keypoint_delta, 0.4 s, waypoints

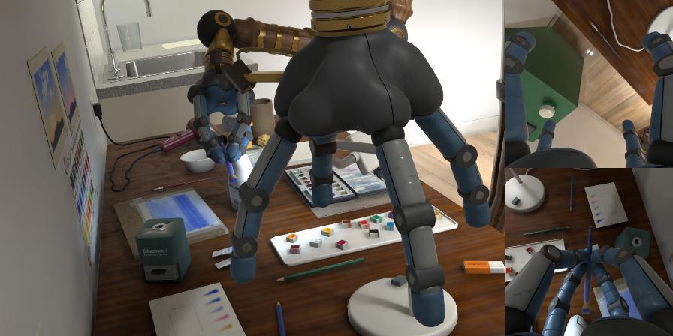R -91 329 1010, -1 73 -68, -75 45 49, 8, tips 0 -14 177, 14 2 177, 2 14 177, -14 -2 176. L 70 237 447, 0 100 0, -23 0 97, 195, tips 0 110 179, 110 0 179, 0 -110 179, -110 0 179. Base. Camera 526, -4 34 94, 99 12 0

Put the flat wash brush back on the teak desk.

R583481515506529533517519525t504518488i475485481m484475483r520517487 L500500500499501500499500500 B500500500
